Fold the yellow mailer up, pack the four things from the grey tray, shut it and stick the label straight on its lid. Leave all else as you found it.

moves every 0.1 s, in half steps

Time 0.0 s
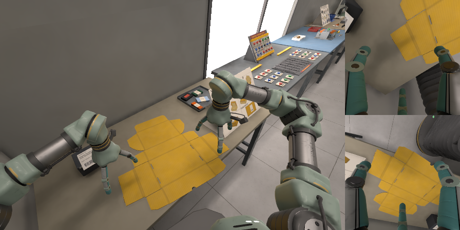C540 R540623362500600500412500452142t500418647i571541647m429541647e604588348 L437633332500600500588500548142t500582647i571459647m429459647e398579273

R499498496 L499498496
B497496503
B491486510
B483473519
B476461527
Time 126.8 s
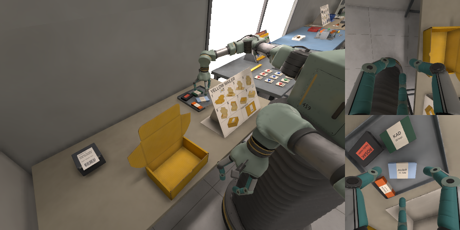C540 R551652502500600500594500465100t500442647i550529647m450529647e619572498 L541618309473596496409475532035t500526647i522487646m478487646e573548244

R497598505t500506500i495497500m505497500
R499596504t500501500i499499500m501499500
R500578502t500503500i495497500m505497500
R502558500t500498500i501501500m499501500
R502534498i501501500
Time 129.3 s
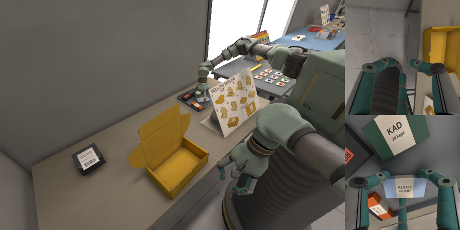C540 R550670503500600500594500466072t500460646i539521646m458525646e609573496 L540618309473596496409475532035t500526647i522487646m478487646e573548245

Rt500511498i488494498
Rt500511498i491498499m517488498
Ri491500499
Rm516487497
Ri491501499
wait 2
R504468499i491502499m516486497
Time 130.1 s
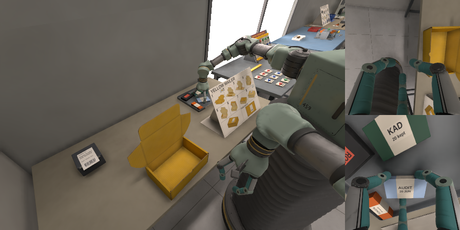C540 R550670503500600499594500466068t500463646i534518646m458525646e609573496 L540618309473596496409475532035t500526647i522487646m478487646e573548245

R504434499
R502392498
R501368492
R497358480500504500500
R492358467500508500500t499509498i493502499m517486497
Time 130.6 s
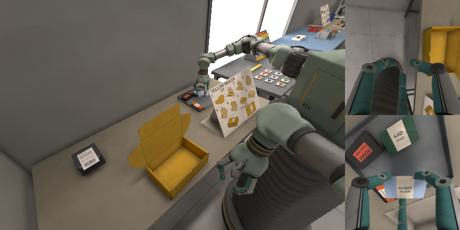C540 R550652503500600500594500466068t500463646i533520646m457525646e618572498 L541617310473596496409475532035t500526647i522487646m478487646e573548245

R483364448500514500500
R477372433500518500500i492495498m519489497
R472376419500520500500
R471378414500520500500
R472382407500522500500
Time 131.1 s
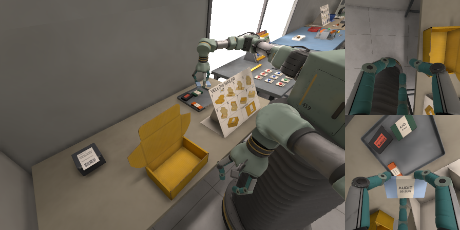C540 R545627490499600500589501455066t500463646i533517645m458526647e616570498 L540618310473596496409476532035t500526647i522487646m478487646e573548245

R475388401500522498500i492500499m517487497
R478396392500522498500
R479402386500522498500
R480412380500522500500i491501499m516485497
R483418375500522500500
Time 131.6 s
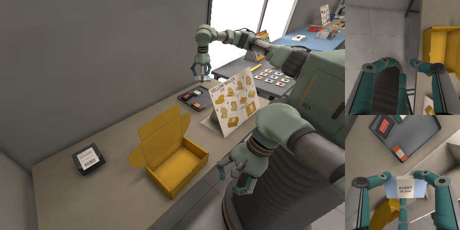C540 R540606469500600500582500442066t500464646i533517646m458526647e604563494 L540618310473596496409475532035t500526647i522487646m478487646e573548245

R486432368500522500500e421458467
R487442364500522500500e416456459
R488456358498522500500
R490470354498522500500
R489484352498522500500
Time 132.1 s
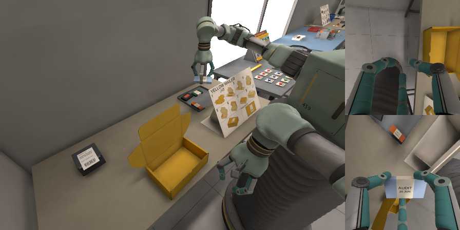C540 R537596442499600501572501430066t500463646i532518646m457525647e588556487 L540618310473596496409475532035t500526647i522487646m478487646e573547245

R489498352498522500500
R487512352498522500500
R486522354498524500500i492502498
R484534357500524500500
R480542359500524500500i494497498m519489497
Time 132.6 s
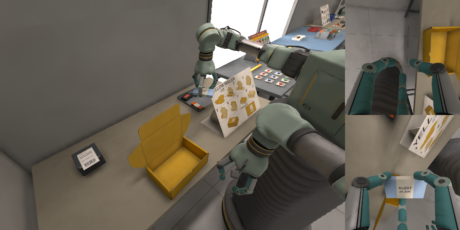C540 R534598416500600501561501421066t500463646i532518646m456525647e568556472 L540618310473596496409475532035t500526647i522487646m478487646e573547245

R477552362498522500500
R472560367498522500500
R468566371498522500500
R463572376498522500500i492500499m517487497
R458576381498522500500
